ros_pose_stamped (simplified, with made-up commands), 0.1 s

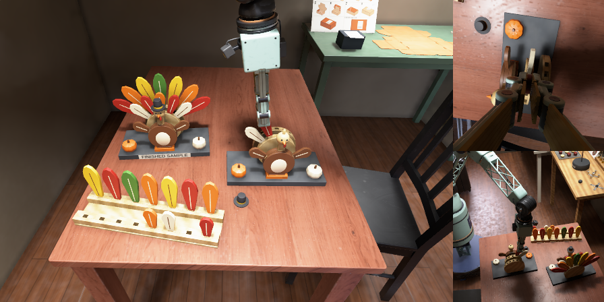R 507 -627 197, -16 0 -99, 2 -100 0, 6. Base. Camera 608 4 616, 0 -76 -65, -100 -1 2
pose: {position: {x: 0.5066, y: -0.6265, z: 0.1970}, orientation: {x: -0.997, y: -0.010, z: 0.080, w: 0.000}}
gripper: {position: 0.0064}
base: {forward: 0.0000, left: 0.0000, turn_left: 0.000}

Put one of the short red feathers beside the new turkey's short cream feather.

pose: {position: {x: 0.5030, y: -0.6270, z: 0.1890}, orientation: {x: -0.997, y: -0.010, z: 0.078, w: 0.000}}
gripper: {position: 0.0000}
base: {forward: -0.0002, left: 0.0001, turn_left: 0.000}
